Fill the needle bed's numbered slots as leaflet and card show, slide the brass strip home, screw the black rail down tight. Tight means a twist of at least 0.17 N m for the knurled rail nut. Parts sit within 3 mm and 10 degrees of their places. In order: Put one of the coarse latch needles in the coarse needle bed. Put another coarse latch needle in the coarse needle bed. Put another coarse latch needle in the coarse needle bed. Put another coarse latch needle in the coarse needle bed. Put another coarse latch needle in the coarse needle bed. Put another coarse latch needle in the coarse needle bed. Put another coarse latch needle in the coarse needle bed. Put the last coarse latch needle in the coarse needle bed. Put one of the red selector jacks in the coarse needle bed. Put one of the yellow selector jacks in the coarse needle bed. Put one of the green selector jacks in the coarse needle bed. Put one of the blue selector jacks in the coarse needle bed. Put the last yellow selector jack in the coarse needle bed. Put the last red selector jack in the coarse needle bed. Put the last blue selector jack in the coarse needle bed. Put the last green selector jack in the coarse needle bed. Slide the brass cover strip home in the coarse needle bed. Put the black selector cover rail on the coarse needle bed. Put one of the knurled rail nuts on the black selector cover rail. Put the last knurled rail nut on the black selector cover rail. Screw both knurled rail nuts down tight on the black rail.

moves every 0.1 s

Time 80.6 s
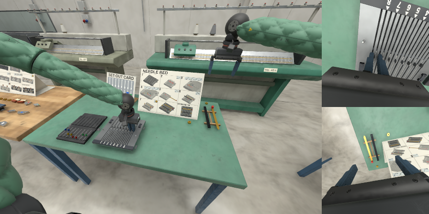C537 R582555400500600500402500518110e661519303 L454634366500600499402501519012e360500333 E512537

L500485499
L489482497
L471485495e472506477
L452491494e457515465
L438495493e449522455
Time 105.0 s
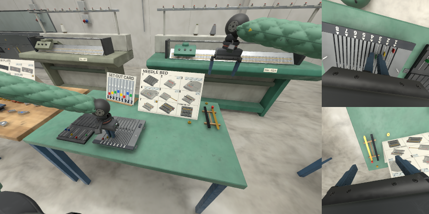C537 R582555400500600500402500518110e662520303 L427634354500600500402500519012e333510305 E512537

L499490499
L495483499
L480483503
L463488506
L456494508
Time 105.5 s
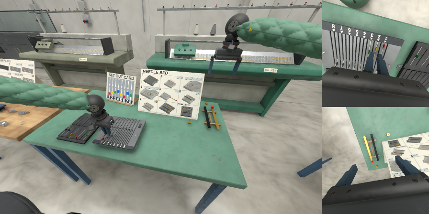C537 R582555400500600500402500518110e661520303 L419628355500600500402500519012e325514293 E512537

L456497508e484514472
L457498508e499483484
L451497510e510455489
L443496511e509461487
L438497512500499501500e501480482
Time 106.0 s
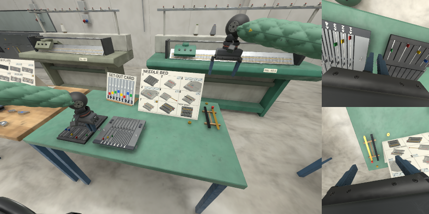C537 R582556400500600500402500518110e662520303 L394628361500600500402500519012e323506279 E512537

L436499512e498493484
L437499511e498497487
L437499512e497500490
L438498512e496504492
L442499512e494511494
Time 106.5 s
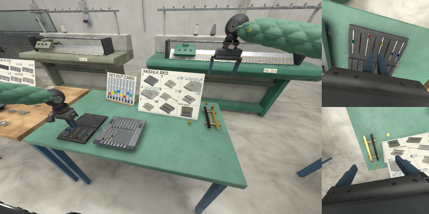C537 R582555400500600500402500518110e663520304 L361628367501600500402501518012e323501269 E512537

L449505510e490523496
L457512508
L475516504
L489516501
L499509499
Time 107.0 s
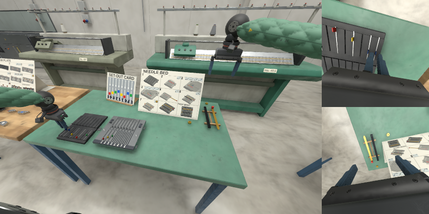C537 R582555400500600500402500518110e663520304 L343635371501600500402501518012e319508268 E512537

hold
hold
hold
hold
hold
